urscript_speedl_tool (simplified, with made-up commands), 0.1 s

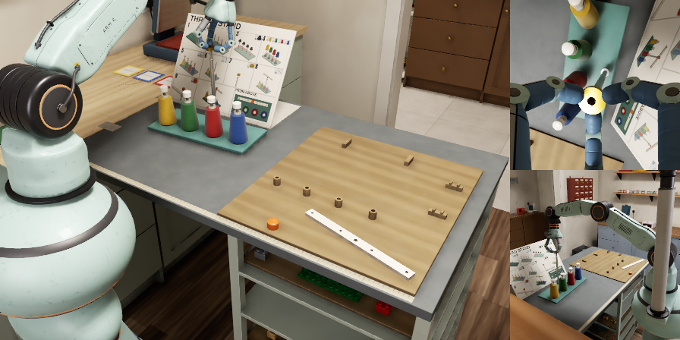R -137 464 1401, -32 95 -5, 71 27 65, 21, tips 0 -21 132, 16 7 131, -16 7 131. Base. Camera 707, -1 53 85, 100 2 0

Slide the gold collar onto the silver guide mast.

speedl(in_tool([-0.010, -0.007, 0.002, 0.08, 0.04, 0.00]), a=5)
rq_move(244)
set_thumb([0.000, 0.000, 0.000])
set_index([0.000, 0.000, 0.000])
set_middle([0.000, 0.000, 0.000])
set_base([0.000, 0.000, 0.00])
